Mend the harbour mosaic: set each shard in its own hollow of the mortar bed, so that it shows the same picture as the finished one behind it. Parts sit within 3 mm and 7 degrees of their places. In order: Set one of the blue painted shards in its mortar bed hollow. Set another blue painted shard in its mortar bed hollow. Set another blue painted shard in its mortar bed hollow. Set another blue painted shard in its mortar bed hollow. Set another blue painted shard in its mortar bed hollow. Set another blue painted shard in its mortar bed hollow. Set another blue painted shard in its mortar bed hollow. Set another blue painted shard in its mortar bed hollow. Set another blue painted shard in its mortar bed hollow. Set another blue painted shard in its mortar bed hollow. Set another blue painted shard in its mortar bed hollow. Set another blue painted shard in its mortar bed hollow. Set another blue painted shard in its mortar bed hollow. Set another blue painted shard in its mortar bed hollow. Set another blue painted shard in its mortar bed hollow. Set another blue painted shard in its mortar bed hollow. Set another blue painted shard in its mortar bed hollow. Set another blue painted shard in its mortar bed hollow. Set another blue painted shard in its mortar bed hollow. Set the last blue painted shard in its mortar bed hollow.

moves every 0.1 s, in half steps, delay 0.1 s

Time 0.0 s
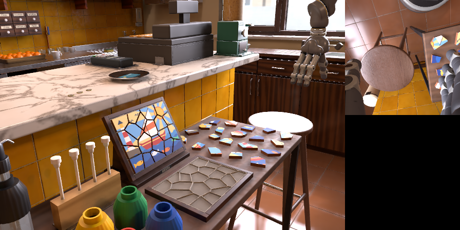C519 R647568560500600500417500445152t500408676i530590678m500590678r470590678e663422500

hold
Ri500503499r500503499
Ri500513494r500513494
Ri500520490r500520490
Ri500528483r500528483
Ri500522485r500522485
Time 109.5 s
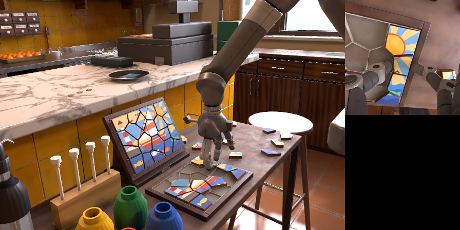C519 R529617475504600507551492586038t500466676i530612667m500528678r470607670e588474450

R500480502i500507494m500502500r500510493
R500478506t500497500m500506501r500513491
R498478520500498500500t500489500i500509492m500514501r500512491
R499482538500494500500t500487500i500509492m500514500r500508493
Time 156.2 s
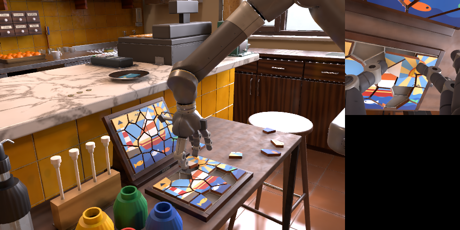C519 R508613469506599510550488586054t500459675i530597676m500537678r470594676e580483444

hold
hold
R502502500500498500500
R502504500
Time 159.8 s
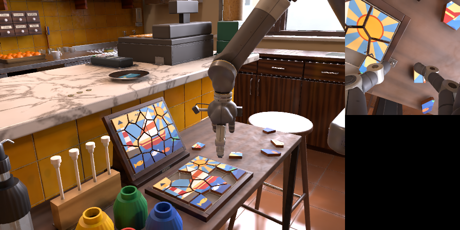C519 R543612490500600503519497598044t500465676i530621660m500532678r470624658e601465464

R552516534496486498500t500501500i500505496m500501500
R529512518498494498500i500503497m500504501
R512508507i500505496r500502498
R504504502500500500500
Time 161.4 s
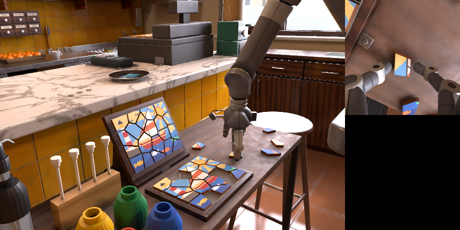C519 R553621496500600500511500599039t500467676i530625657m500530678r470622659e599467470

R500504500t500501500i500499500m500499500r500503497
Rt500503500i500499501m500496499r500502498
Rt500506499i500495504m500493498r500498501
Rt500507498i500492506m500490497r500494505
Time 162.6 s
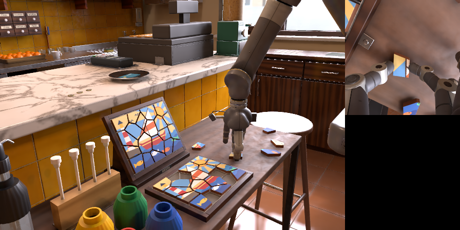C519 R553621496500600500511501599026t500472675i530601673m500522677r470602673e599468471

R502496502
R502484502
R500472500i500497501m500490497r500499500
R498466498500502500500
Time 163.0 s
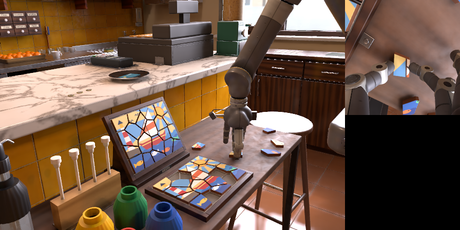C519 R553618496500600500511500599026t500472675i530596676m500522677r470599675e601466469

R489466491502510500500
R475468480504522498500r500497501
R455474462504538496500
R434484447506554496500
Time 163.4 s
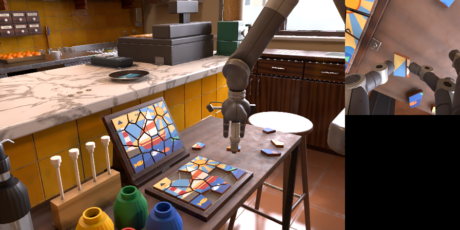C519 R550612493500600502523498597026t500472675i530594676m500522677r470597675e603464465

R419494436508566497500r500498501
R405498425508578495500
R398502420509584493500
R394504418507588492500
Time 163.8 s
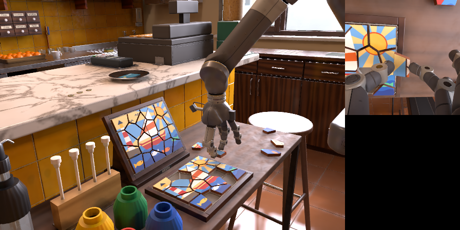C519 R528610476508599506575490565026t500472675i530594676m500522677r470595676e590474446

R400506420505584492500
R411506429505576492500
R426508444502562494500
R445508460500544496500
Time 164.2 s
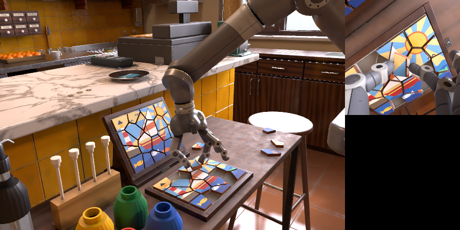C519 R510611462517599503597483518026t500472675i530594676m500522677r470595676e579486436

R468506477500528498500
R485502489498514500500
R494500498498504500500
hold
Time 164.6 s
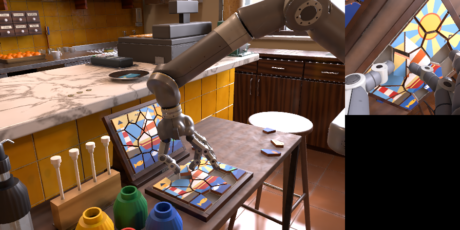C519 R503612457519598500598481500026t500472675i530594676m500522677r470595676e573495434

hold
R500500500500500502500
hold
hold
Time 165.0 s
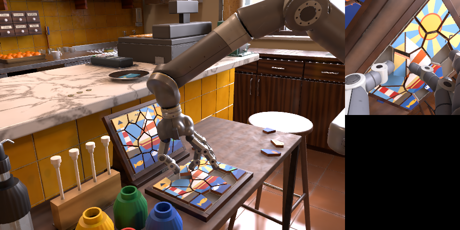C519 R503613457519598500598481500026t500472675i530594676m500522677r470595676e573495434

R502502500
R502506500
R502510500500498500500
R500512502
R500510502
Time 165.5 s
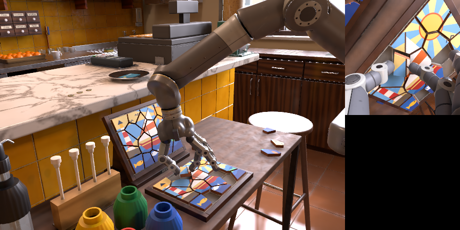C519 R503614457519598500598481500026t500472675i530594676m500522677r470595676e572496434

R500508500
R502506500
R502506500t500505499m500492498
R500502500t500502499m500497499
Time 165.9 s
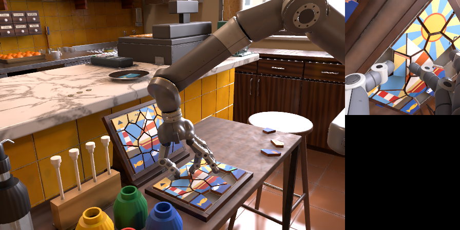C519 R503616457519598500598481501026t500472675i530594676m500522677r470595676e572497434

Rt500499500m500501500
Rt500498500m500502500
Rt500497500m500503500
Rt500496500m500503500
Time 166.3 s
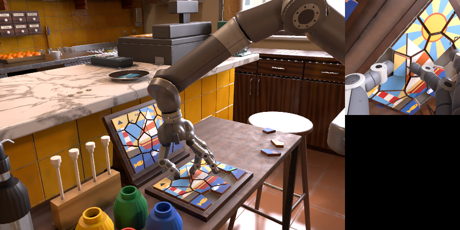C519 R503616457519598500598481501029t500471676i530594676m500524677r470595676e572497434

Rt500498500i500514493m500505500r500513493
Rt500498500i500520489r500519489
Ri500520488m500503500r500519488
Ri500516489r500516489
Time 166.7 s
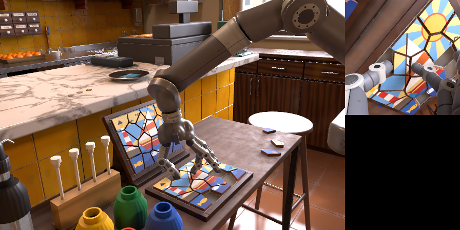C519 R503616457519598500598481501036t500468676i530605671m500528677r470605671e572497434

Ri500512491r500512491
Rr500509493
Ri500504496
hold
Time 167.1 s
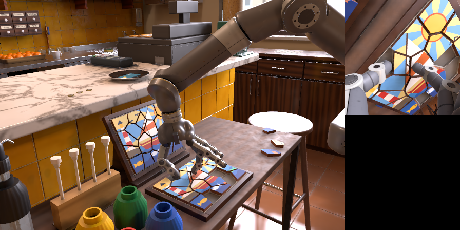C519 R503616457519598500598481501038t500467676i530623659m500529677r470622659e572497434

R500494500
R500486500
R502482502
R506482504t500495500m500506500
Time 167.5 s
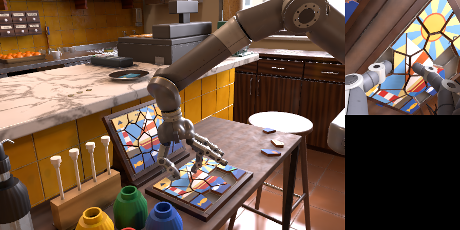C519 R503615457519598500598481501038t500467676i530624657m500529677r470624657e572496434

R517482511
R531484518500500502500
R552488532
R569492543500500502500
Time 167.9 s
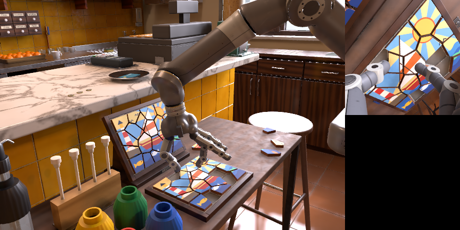C519 R507611459518598500598482501048t500463676i530624657m500535678r470624657e575491435

R586496555500500504500e546440526
R602498562500500506500
R609498566500500506500
R611498569502500504500
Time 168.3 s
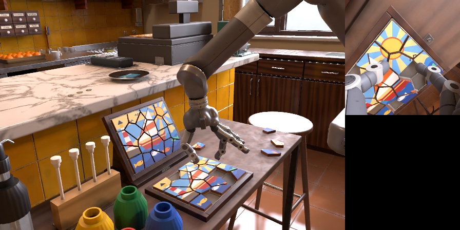C519 R529610472513599500599487501049t500463676i530624657m500535678r470624657e588475441

R613500571502500504500
R613500571500500504500
R613500571500500504500
R613500571502500506500
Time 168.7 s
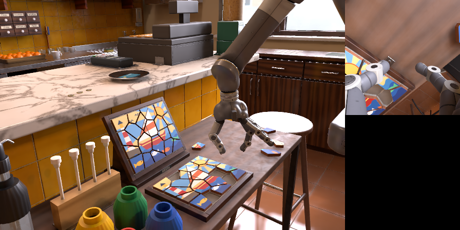C519 R550610486509600500600491501049t500463676i530624657m500535678r470624657e597468448

R611502569502500506500
R611504571500500504500
R609508570500500504500
R605510566502500504500
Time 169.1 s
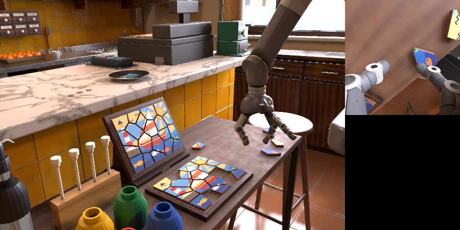C519 R578611503503600499600497501049t500463676i530624657m500535678r470624657e612460462

R592512557502500502500
R575514548500500502500
R555514536
R540512525502500500500
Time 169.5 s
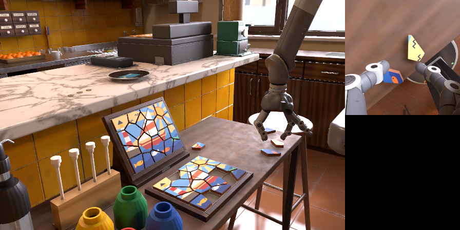C519 R595613513500600499600500502049t500463676i530624657m500535678r470624657e616459469

R521508514
R508506505
hold
hold
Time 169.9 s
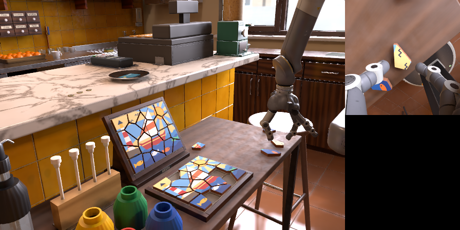C519 R601615517500600500600500502049t500463676i530624657m500535678r470624657e616459473

hold
R500506500500502500500
R500510500
R500514500
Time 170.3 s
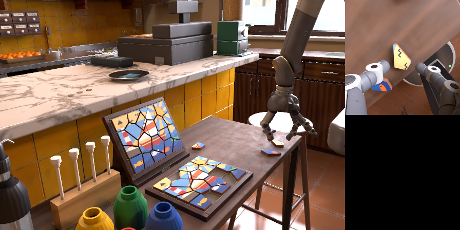C519 R601616517500600500600500501049t500463676i530624657m500535678r470624657e616459473

R500518500
R500518500
R500516502t500504500m500497500
R500512500m500496500
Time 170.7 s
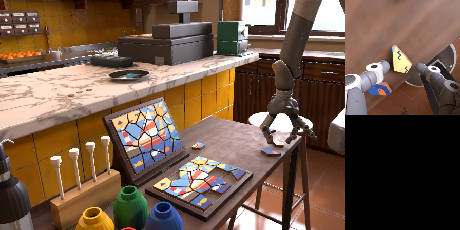C519 R601620517500600500600500501049t500463676i530624657m500535678r470624657e613461476

R500508500t500504500
Ri500500501
Rt500505499i500496503m500493499r500496503
Rt500509498i500493506m500489497r500493506
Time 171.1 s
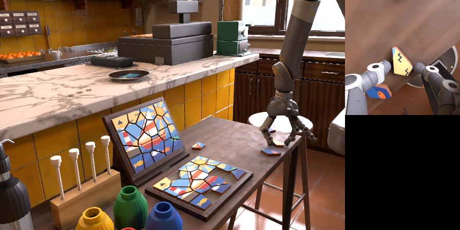C519 R601621517500600500600500501043t500466676i530624657m500532677r470624657e612462477

Rt500510498i500493506m500488497r500493506
Rt500509498i500492506m500491498r500492506
Ri500492506m500491498r500492506
Ri500492506r500492506
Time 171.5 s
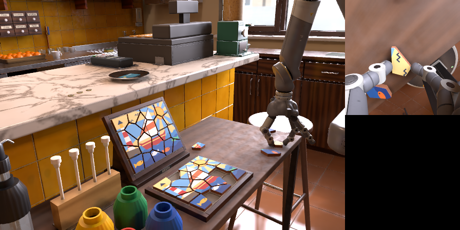C519 R601621517500600500600500501034t500469675i530617663m500526676r470617664e612462478

Rt500509499i500492505r500492505
Ri500492505m500491498r500492505
Ri500492505r500494504
Rt500509498i500492505m500489498r500493504
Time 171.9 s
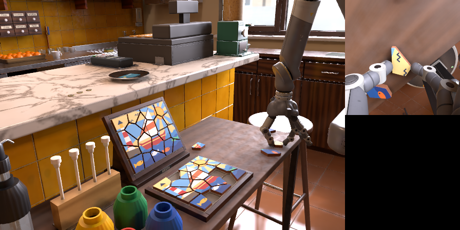C519 R601621517500600500600500501033t500469675i530607670m500526677r470606671e612462478

R504492500i500493504m500489497r500496502
R504478500
R500468498t500509498m500488497r500498501
R496466498500496500500
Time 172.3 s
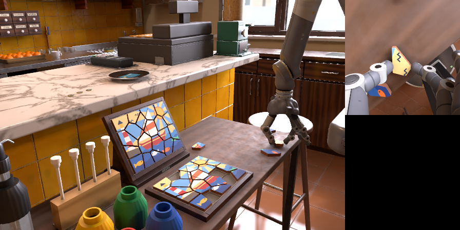C519 R601619517500600500600500501033t500470676i530599675m500527677r470601674e614461475

R488468497500484500500
R478470496500472498500
R464480493500454498500
R451488488500438500500
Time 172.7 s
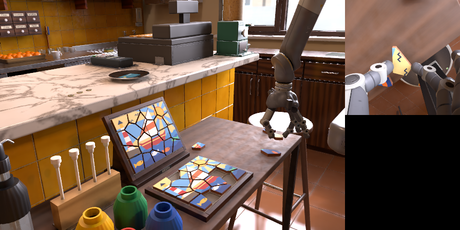C519 R598611516500600500599500517033t500471676i530598675m500527678r470599675e619457469

R441496484500424500500
R435498479500412498500
R432500475500406498500
R430500475500404500500
